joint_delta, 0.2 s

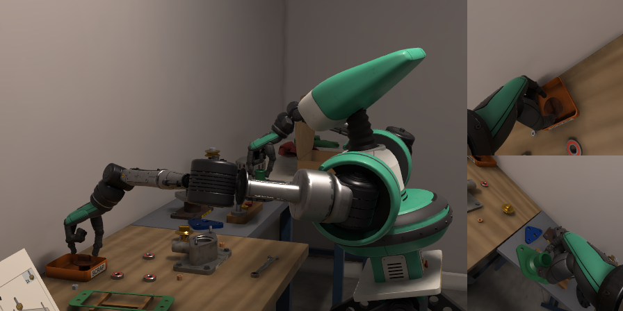R joints 101 101 -67 124 -86 71 -165, 443 -376 172, 0 2 -100, 99 17 0, 14, tips 15 27 124, 15 67 125, 7 45 62, -10 43 56, -22 42 51. L joints 115 32 -109 67 77 -53 47, 732 187 63, 1 0 -100, -100 -5 -1, 26, tips 15 -18 124, 15 -75 125, 7 -44 73, -10 -40 64, -22 -40 58. Torso joints 164. Base. Camera -102 1554 575, 31 -94 -17, -95 -31 1

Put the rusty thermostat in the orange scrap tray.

R500500501500500501500486t502519494i503481494m500499501r500500500l500500500 L524500522495518464477499t500499500i500501500m500500500r500500501l501501502
